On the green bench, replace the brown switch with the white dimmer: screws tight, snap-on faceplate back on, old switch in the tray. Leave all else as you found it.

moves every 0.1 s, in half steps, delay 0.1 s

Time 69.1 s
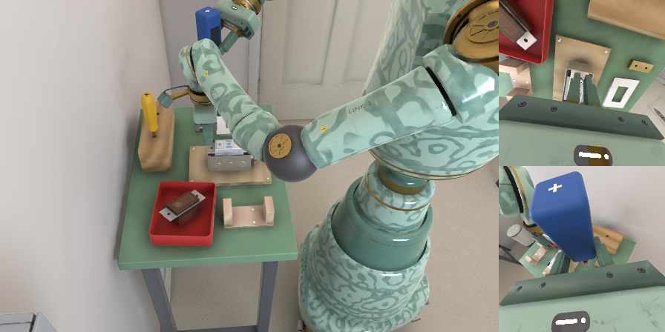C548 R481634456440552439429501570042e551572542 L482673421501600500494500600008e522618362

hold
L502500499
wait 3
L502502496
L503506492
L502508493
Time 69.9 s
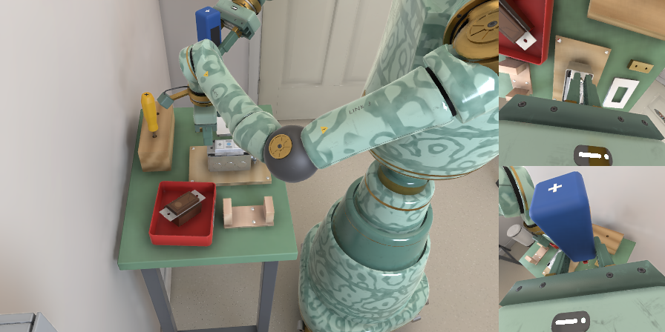C548 R481634456440552439429501570042e551572542 L482673421500600500494500600008e522618361

L500506497
L501506502
L501508502
L502506499
hold
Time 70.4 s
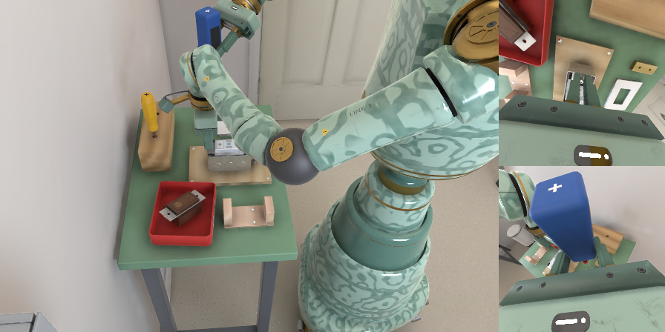C548 R481634456440552439429501570042e551572542 L482675420501600500494500600008e523619361

hold
hold
L500500500498500501513
hold
hold
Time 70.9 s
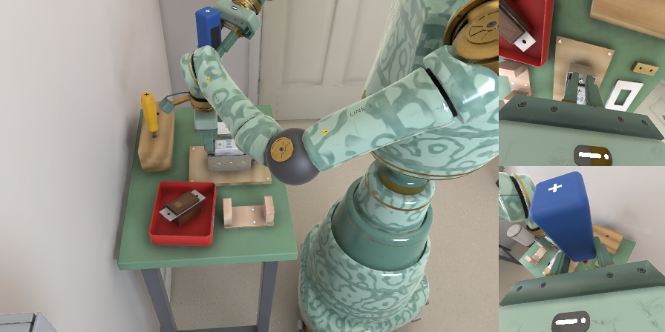C548 R481634456440552439429501570042e551572542 L482676420500600499494501600021e523619361

hold
L502488499
L503472497501500502500
L505464493504504507500
L508464488506510519500
